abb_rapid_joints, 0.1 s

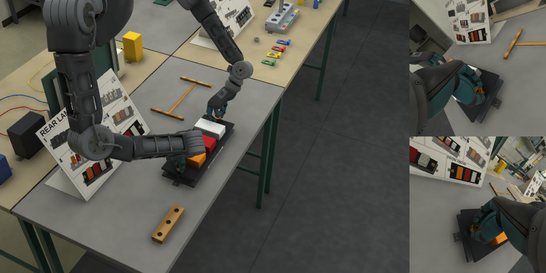R joints 7 27 -53 83 -116 64 85, 251 -79 67, -1 0 -100, -54 84 0, 19, tips 15 29 124, 24 63 125, 6 63 125, -10 43 56. L joints 29 37 -72 67 91 -67 -123, 331 221 64, 1 -2 -100, 73 69 0, 20, tips 16 -28 124, 24 -63 125, 6 -64 125, -10 -42 56. Torso joints 650. Base. Camera 587 -1222 1280, -15 73 -67, 98 20 0
T_ROB_R: MoveAbsJ [6.7,26.6,-53.1,82.8,-116.0,64.4,85.3], vmax, fine, tool0;
T_ROB_R: g_MoveTo 19.3;
T_ROB_R: Set_thumb [15.0,28.8,124.2];
T_ROB_R: Set_index [23.9,63.3,125.2];
T_ROB_R: Set_middle [5.8,63.0,125.0];
T_ROB_R: Set_ring [-9.9,42.7,55.6];
T_ROB_L: MoveAbsJ [28.5,37.0,-71.6,66.8,91.0,-67.0,-122.9], vmax, fine, tool0;
T_ROB_L: g_MoveTo 19.6;
T_ROB_L: Set_thumb [16.5,-28.5,124.1];
T_ROB_L: Set_index [24.0,-62.6,124.8];
T_ROB_L: Set_middle [6.5,-63.5,125.0];
T_ROB_L: Set_ring [-10.1,-42.5,56.1];
Set_torso [650.3];
Set_base [0.0,0.0,0.0];

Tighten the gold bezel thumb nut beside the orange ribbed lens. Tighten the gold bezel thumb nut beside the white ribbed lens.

T_ROB_R: MoveAbsJ [-4.2,28.8,-45.5,89.8,-122.8,48.9,106.4], vmax, fine, tool0;
T_ROB_R: g_MoveTo 4.7;
T_ROB_R: Set_thumb [17.4,50.1,117.3];
T_ROB_R: Set_index [22.2,53.6,122.2];
T_ROB_R: Set_middle [5.4,54.4,121.0];
T_ROB_R: Set_ring [-9.9,42.8,55.4];
T_ROB_L: MoveAbsJ [35.2,30.8,-80.5,62.9,83.4,-78.0,-138.8], vmax, fine, tool0;
T_ROB_L: g_MoveTo 4.5;
T_ROB_L: Set_thumb [14.6,-49.4,117.1];
T_ROB_L: Set_index [22.5,-55.5,122.9];
T_ROB_L: Set_middle [6.1,-53.6,120.9];
T_ROB_L: Set_ring [-10.1,-42.8,55.7];
